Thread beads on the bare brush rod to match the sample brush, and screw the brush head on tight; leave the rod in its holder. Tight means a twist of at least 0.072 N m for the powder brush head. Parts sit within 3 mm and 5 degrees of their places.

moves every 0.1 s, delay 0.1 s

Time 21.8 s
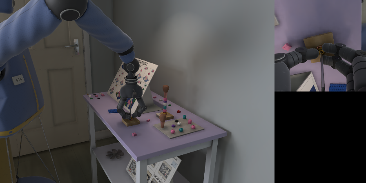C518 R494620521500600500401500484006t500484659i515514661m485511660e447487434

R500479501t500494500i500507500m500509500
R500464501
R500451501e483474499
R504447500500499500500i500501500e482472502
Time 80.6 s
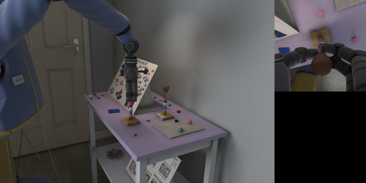C518 R494597521500600500491500400003t500485659i515510660m485509660e439475433

R500499500499549500500
R500499500499549500500
R500499501499549500500e506513495
R500499501500549500500
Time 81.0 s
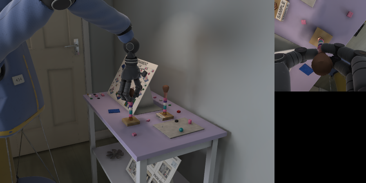C518 R495597521500600500427500432003t500485659i515510660m485509660e442481430

R499499500500549500500
R499499500499550500500e506513495
R500499500499550500500
R500499501499549500500e505512496
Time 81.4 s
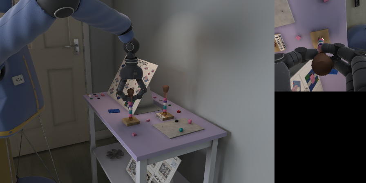C518 R495597521500600500400500500003t500485659i515510660m485509660e444486427

R499499500500549500500
R498499500500549500500e505513495
R498499500499549500500
R499499500499549500500e505511497
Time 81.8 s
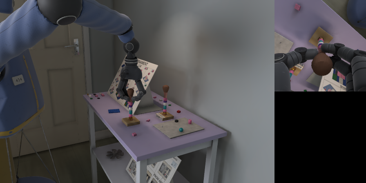C518 R494597520500600500426500567003t500485659i515510660m485509660e446491425

R499499500500546500500e502507497
R498499501500544500500e497494501
R498499501500546500500e498495501
R498499501499548500500
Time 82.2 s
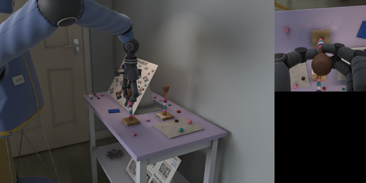C518 R494597520500600500485500599002t500485659i515510660m485509660e445490425

R498499500500548500500e504511496
R499499501500546500500e500503498
R498499501500544500500e497494502
R498499502500546500500e499498501
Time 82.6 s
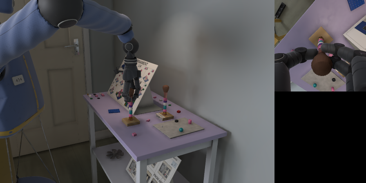C518 R494597520500600500552500586002t500485659i515510660m485509660e445490425

R498499502500548500500
R499499501500549500500e505512497
R499499501500550500500
R499499502500537500500
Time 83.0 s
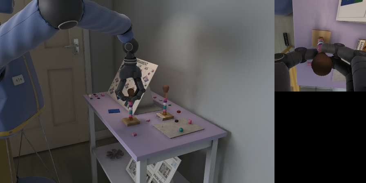C518 R494597520500600500596500529002t500485659i515510660m485509660e447494424

R499499502500516500500
hold
R499499501499500500500
hold
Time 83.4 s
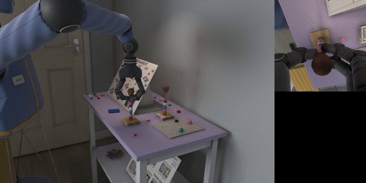C518 R493597521500600500599500515002t500485659i515510660m485509660e447495424

Rt500506497m500495497
Rt500503499i500497499m500498499e499497501
R499499501500499500500t500499500i500500501m500501500e496491501
R499499501500498500500t500498500i500502500m500502500e496490502
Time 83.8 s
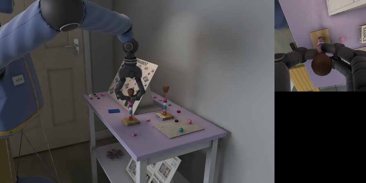C518 R494597521500600500599500516004t500484659i515511660m485509660e446492425

R499499501500497500500t500497500i500503500m500503500e496491502
R499499501500487500500t500497500i500504500m500504500e499499499
R499499500500470500500t500497500i500504500m500504500
R500499500500458500500t500499500m500503500
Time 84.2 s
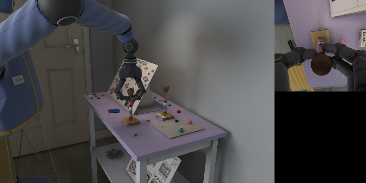C518 R493597521500600500595500530010t500481659i515514660m485513660e445490426

R500499500500453500500t500501500i500503500m500504500e497492502
R499499501500452500500
R499498501500451500500i500501500e495489503
R500499500500452500500
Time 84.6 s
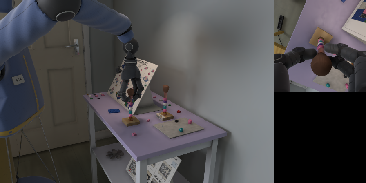C518 R494597520500600500545500589013t500481659i515517660m485517660e444486427

R500499501501452500500e496491503
R500499501501452500500
R500498501500451499500
R500499501500451499500e495489506
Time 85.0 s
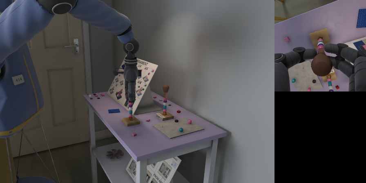C518 R494597520500600500475500597013t500481659i515517660m485517660e442481429

R500498502500452500500
R500498502500452500500
R500499502500451500500e496489507
R500499501500452500500
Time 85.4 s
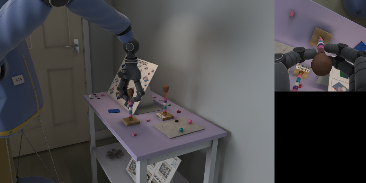C518 R494597520500600500417500556013t500481659i515517660m485517660e439476432

R499498502500452500500e495488508
R499498502501451500500
R499499502501450500500e494488508
R499499502500449499500
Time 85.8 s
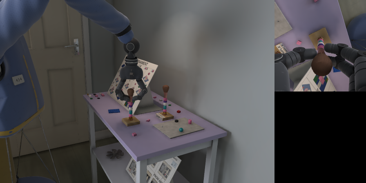C518 R494597521499600500401499486013t500481659i515517660m485517660e437470436

R499498502500450499500
R499499502500449500500e494488509
R499499501501449500500
R498499502501450500500e492487511
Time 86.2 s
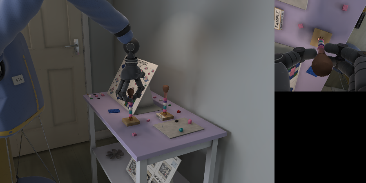C518 R494597521500600500438500421013t500481659i515517660m485517660e434464440

R498498501500450500500
R498498501500450500500
R498499501501449500500e493488511
R498499501501449500500
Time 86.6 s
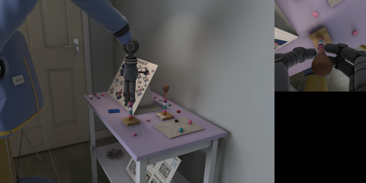C518 R494597521500600500509500400013t500481659i515517660m485517660e430458446

R498498501500449499500
R498499500500449499500
R498499500500450500500e492488515
R499499500501450500500
